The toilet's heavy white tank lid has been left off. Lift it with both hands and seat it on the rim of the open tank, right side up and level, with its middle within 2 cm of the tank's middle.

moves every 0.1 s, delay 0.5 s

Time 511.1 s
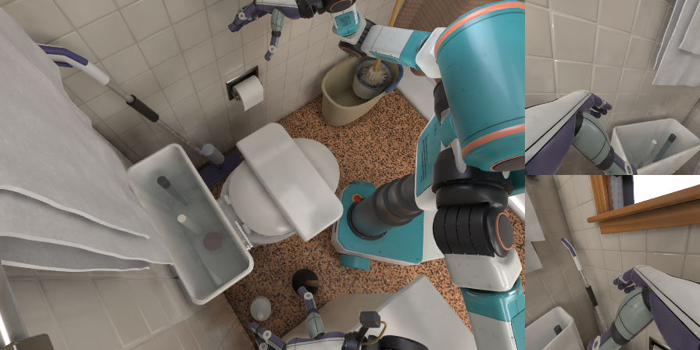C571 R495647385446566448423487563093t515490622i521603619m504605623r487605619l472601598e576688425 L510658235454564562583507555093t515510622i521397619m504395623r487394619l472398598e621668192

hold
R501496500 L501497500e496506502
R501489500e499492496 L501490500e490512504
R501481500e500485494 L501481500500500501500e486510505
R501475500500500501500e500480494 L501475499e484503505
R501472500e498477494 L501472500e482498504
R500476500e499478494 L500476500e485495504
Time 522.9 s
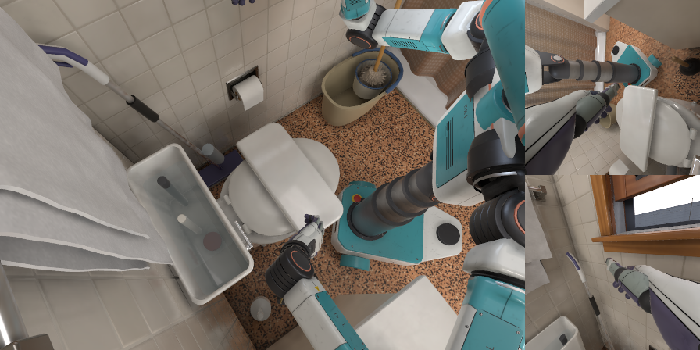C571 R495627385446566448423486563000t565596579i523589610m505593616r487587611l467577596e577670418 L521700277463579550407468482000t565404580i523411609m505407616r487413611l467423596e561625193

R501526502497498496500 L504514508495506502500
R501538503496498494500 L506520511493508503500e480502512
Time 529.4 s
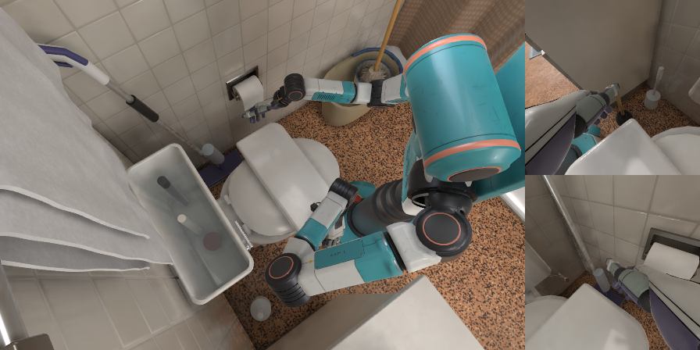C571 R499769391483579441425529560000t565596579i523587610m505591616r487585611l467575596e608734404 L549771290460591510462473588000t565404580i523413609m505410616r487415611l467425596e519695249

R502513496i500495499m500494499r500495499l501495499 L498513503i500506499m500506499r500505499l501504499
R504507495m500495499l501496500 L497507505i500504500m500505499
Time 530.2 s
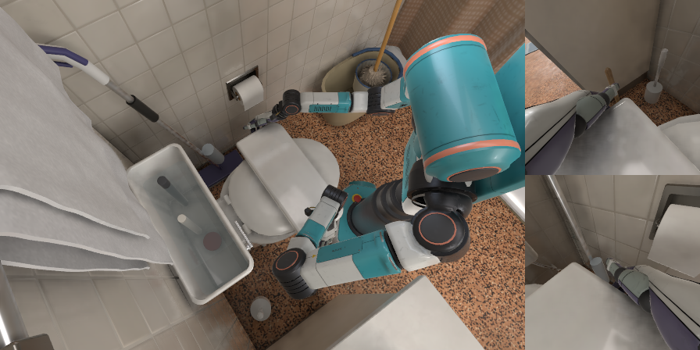C571 R499791390484579441425529560000t565596579i523583609m505587615r487581610l468571595e608737399 L548793292460591510462473588000t565404580i523417609m505414615r487419610l468428595e523705253

Ri500499500m500485494r501486494l502489495 Li500506498m500515494r501515494l502511495
Ri500496499m500497499r500497499l500498499 L499499501m500503499r500503499l500502499
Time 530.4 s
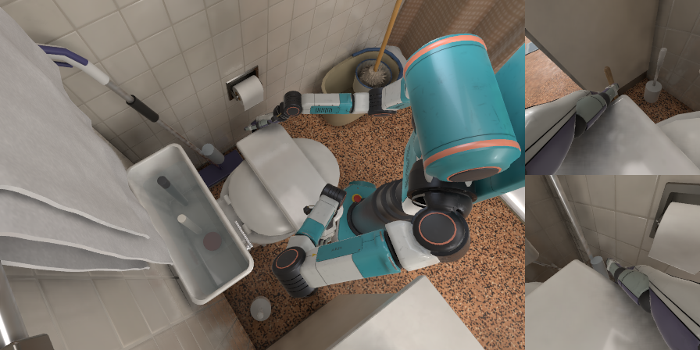C571 R500791389483579441426529560000t564596579i523581608m505584615r487578610l469570595e609737398 L547793293460591510462473589000t564404580i523420608m505416615r487421610l468430595e523705254

Rm500497499r500498499l500498499 Li500503499m500503499r500502499l500502499
Ri500496499m500497499r500498499 Lm500503498r500502499
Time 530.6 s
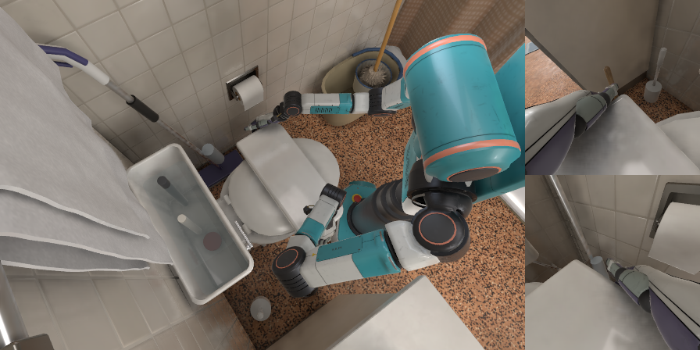C571 R500791389483579441426529560000t564596580i523581609m505583615r487577610l468569595e609737398 L547793293460591510462473588000t563404579i523421609m505418615r487423609l468431595e523705254

Rt499500500i500496499 Lm500503498
Ri500495499m500497498r500498499l500498499 Li500504498m500503498r500503498
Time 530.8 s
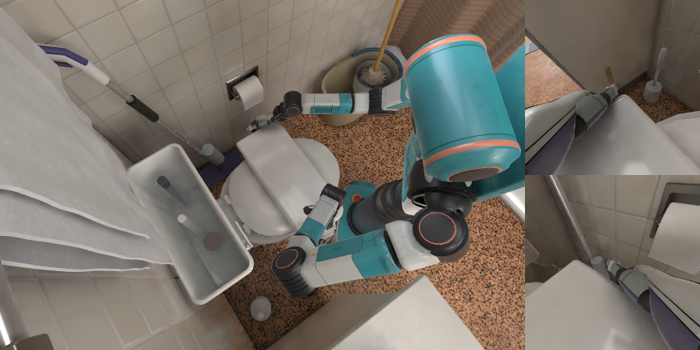C571 R500791389483579441426529560000t564596580i522582609m505573612r488568607l470561593e609737398 L547793293460591510462473588000t563404579i522426607m505427612r487432607l469438593e523705254

Rt499501499r500498498 Lm500503498r500503498
Rt497502499m500497498r500498498l500498499
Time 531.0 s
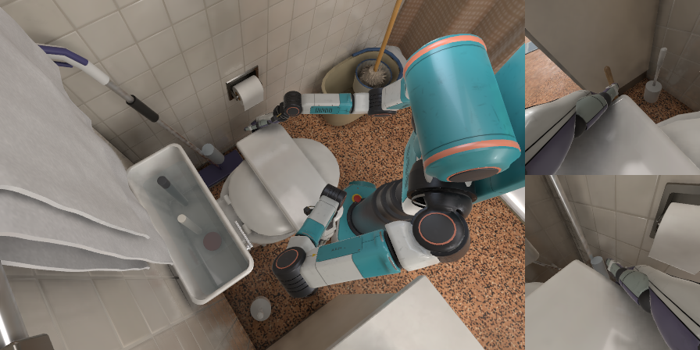C571 R500791389483579441426529560000t564596580i523581608m505568610r488563604l470558591e609737398 L547793293459591510462473588000t564404579i523426607m505432610r488437604l469440592e523705254

Rt496502499i500495499r500497498
Rm500497498l500498499 Lm500502499
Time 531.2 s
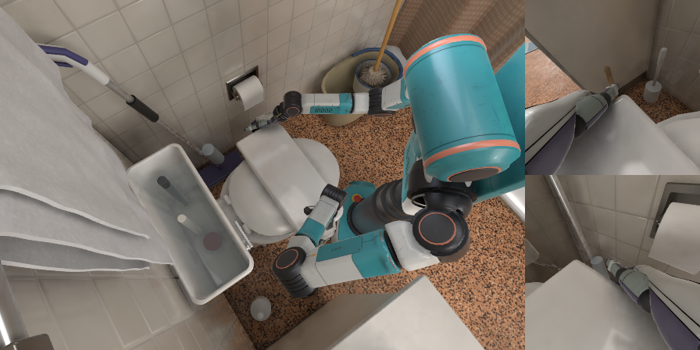C571 R500791389484579441426529560000t564596580i523581608m505566609r488561603l470556591e609737398 L547793293459591510462473588000t564404579i522426607m505435608r488439603l469440592e523705254

Rt497501500r500498498 Li500504499
R501496499t497501499 L499494501r501501499
R500490499t496501499r500499499 L498488501
R499481498t497501499r500499499 L497481500e492488498
R496471497t498501500 L496473500t497498500
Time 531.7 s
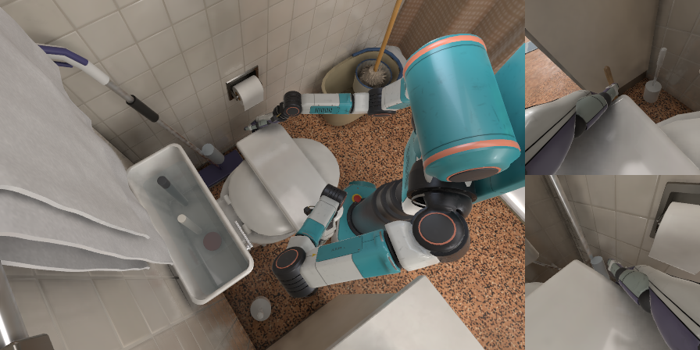C571 R500791389484579441426529560000t560598579i523580608m504565608r488558601l470554589e609737398 L547793293459591510462473588000t564404579i522427606m505437606r488442602l469440592e523705254

R492462495t498501500 L494465499t495498500
R489456493 L490458497
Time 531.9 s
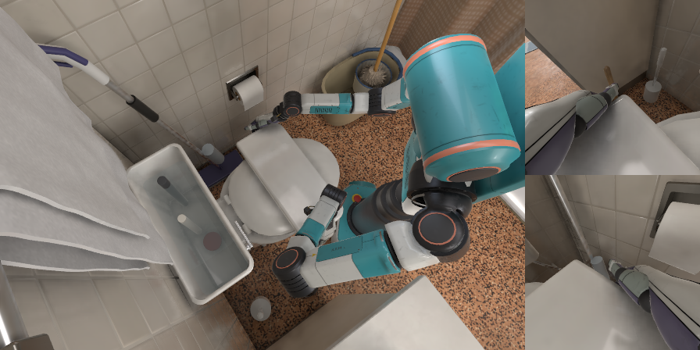C571 R500791389484579441426529560000t559598579i523580608m504565608r488557600l470553589e609737398 L547793293459591510462473588000t564404579i522427607m505438606r488442601l469440592e523705254

R486450491 L487452494t496498499
R483446490 L484449493
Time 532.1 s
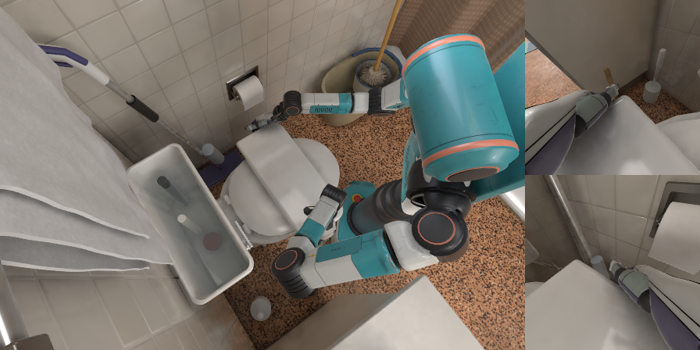C571 R500791389484579441426531560000t556599578i523581608m504566609r488558600l470553589e609737399 L547792293459591511462473588000t564404579i522426607m505438607r488441602l469439593e523705253

R481445489 L482448492t497499499
R481444489 L481448492e492460480
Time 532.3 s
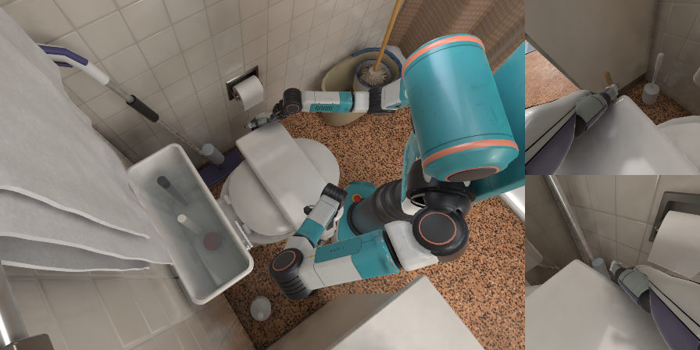C571 R499785389484578440426531560000t555600578i523581608m504566609r488558600l470554590e609737399 L546786292459590511463472589000t563403579i522426607m505438607r488441602l469439593e521702252

R480444489 L481448492t497499500e494459481
R480444490 L481448493t498499500e497460481
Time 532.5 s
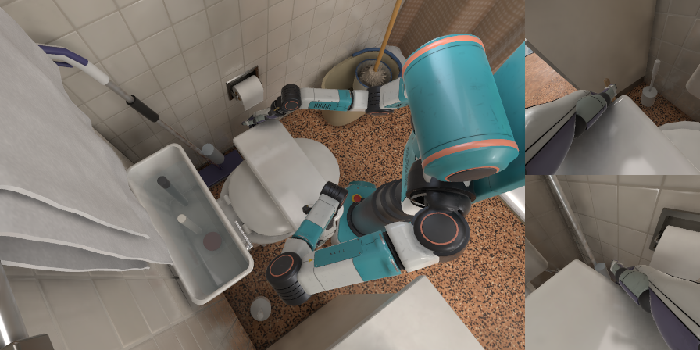C571 R497777387484578440426531560000t554600578i522581608m504566609r488558600l470554590e607736400 L543778291459590511462472588000t559402579i522426607m505437607r488441602l469439593e519697249

R480444491 L480448494
R479444493 L480447496
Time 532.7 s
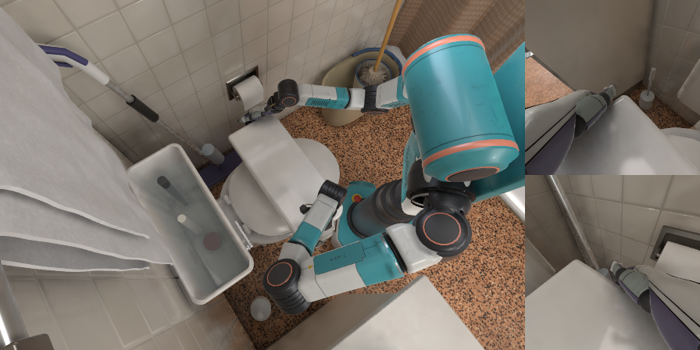C571 R493767385484578440426531560000t554600578i523581608m504566609r488558600l470554590e603736400 L540768289459590511462472588000t558401578i522426607m505437607r488441602l469439593e517691245

R479444494 L479447497e500450488
R479444494 L479448497e502449490
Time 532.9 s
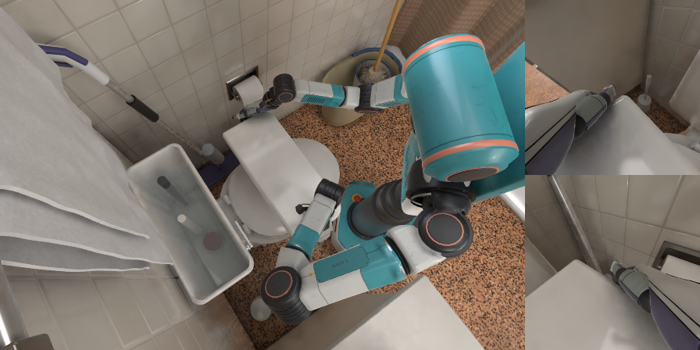C571 R489757383484578440426531560000t554600578i523581608m504566609r488558600l470554590e597735400 L536758287459591511462472588000t556401578i522426607m505437607r488441602l469439593e516683240

R479443495 L479448498e506452490
R478444496 L479448498e508455491
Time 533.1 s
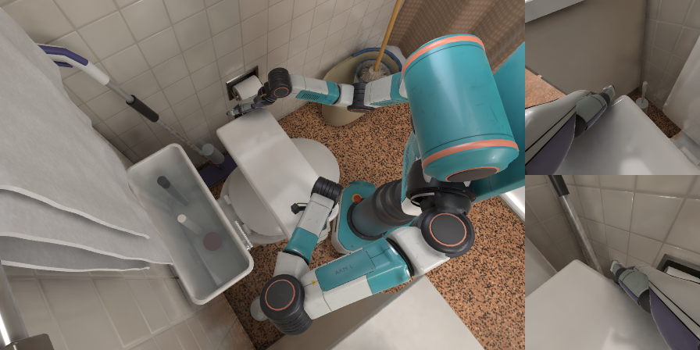C571 R485747381484578440426531560000t554600578i523581608m504566609r488558600l470554590e590733401 L531748285459591511462472588000t555400578i522426607m505437607r488441602l469439593e515675236

R477444496 L477448498e511456490
R476446494 L476449497e513458491
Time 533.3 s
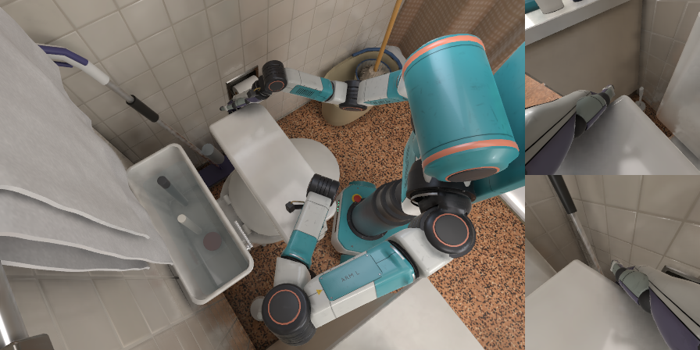C571 R480737380484578440426531560000t554600578i523581608m504566609r488558600l470554590e583731401 L527738284459591511462472588000t555400578i522426607m505437607r488441602l469439593e516668232

R476445492 L475454493e515467490
R476458488 L476465489e514482487
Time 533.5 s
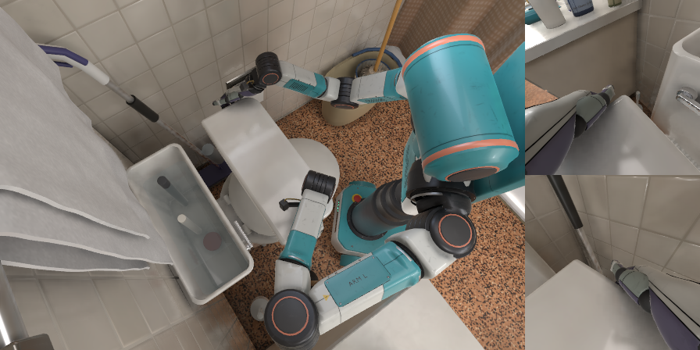C571 R476728379484578440426531560000t554600578i523581608m504566609r488558600l470554590e575727401 L522728283459591511462472588000t554400578i522426607m505437607r488441602l469439593e516657230

R477474485 L477478487e512492486
R483486484 L483484486
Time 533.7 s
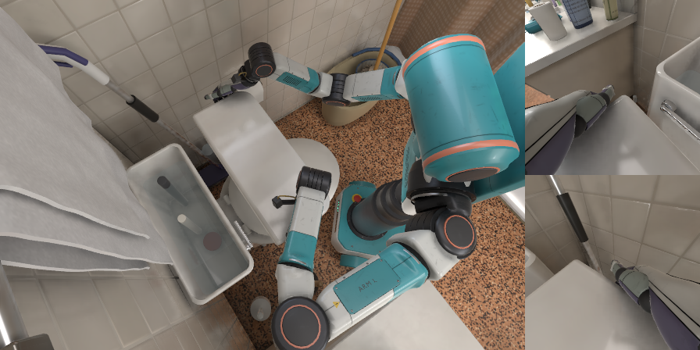C571 R471718379484578440426531560000t554600578i523581608m504566609r488558600l470554590e566722401 L517718283459591511462472588000t554400578i522426607m505438607r488441602l469439593e518648227

R490490488 L491489489
L497492495
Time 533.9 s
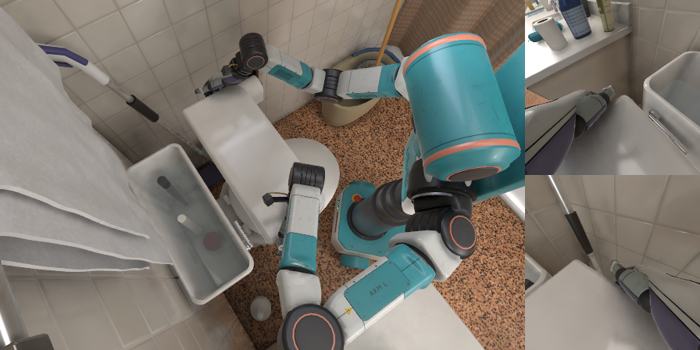C571 R465708378484578440426531560000t554600578i523581608m504566609r488558600l470554590e559715400 L512709282459591511462472588000t554400578i522426607m505438607r488441602l469439593e521639225

R500489498
hold
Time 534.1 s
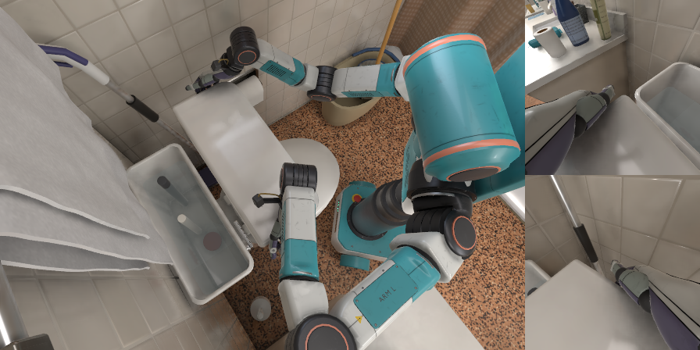C571 R460702375485578440426531560000t554600578i523581608m504566609r488558600l470554590e552710398 L506704279459591511462472588000t554400578i522426607m505438607r488441602l469439593e524636222

R502489499
R499489496e498493504 L499493497
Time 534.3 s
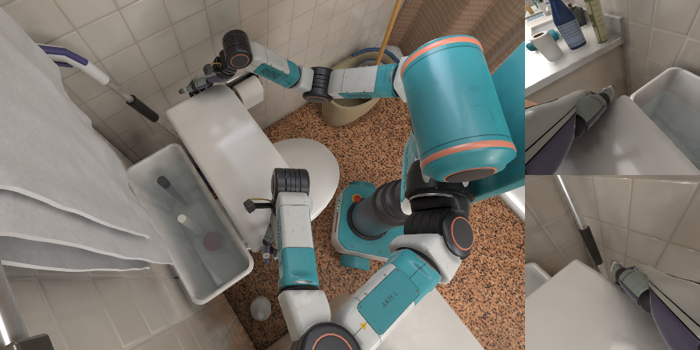C571 R456703372485578440426532560000t554600578i523581608m504566609r488558600l470554590e548708396 L503703276459591511462472588000t554400578i522426607m505438607r489441602l469439593e527636219

R493489491e495488506 L493493493
R487489485e491485501 L487493486
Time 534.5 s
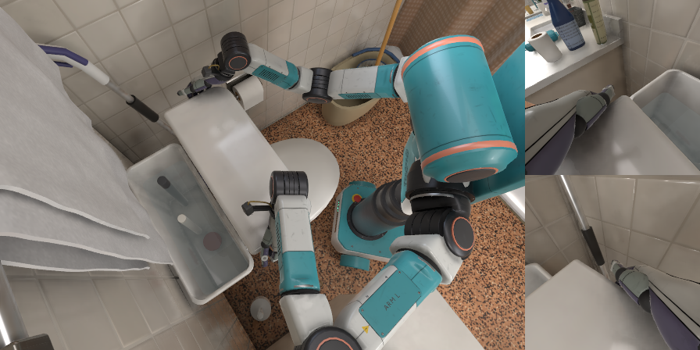C571 R455703371485578440426531560000t554600578i523581608m504566609r488558600l470554590e547707395 L502703275459591511462472588000t554400578i522426607m505438607r489441602l469439593e527636218

R483490480e487482498 L483494481
R479489475e484477498 L479494477
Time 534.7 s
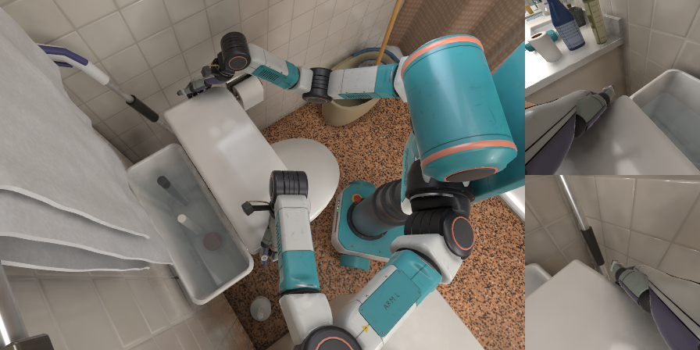C571 R455703371484578440426531560000t554600578i523581608m504566609r488558600l470554590e547707395 L502703275459591511462472588000t554400578i522426607m505438607r489441602l469439593e527636218

R475489473e482473495 L475493474
R473489471e480474485 L472493472
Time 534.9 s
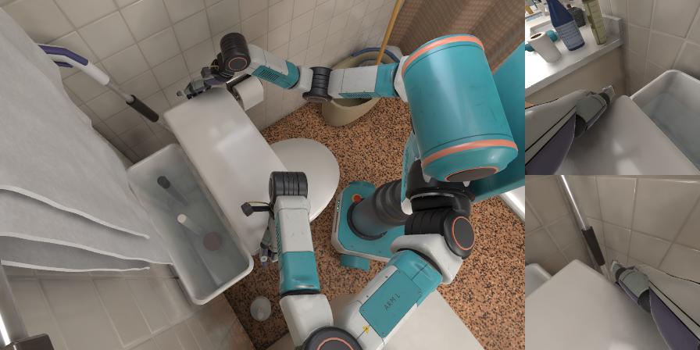C571 R454703371484578440426531560000t554600578i523581608m504566609r488558600l470554590e547707395 L501703274459591511462472588000t554400578i522426607m505438607r489441602l469439593e528636218

R473489470e480476476 L472493471
R472488469e480475470 L473493471
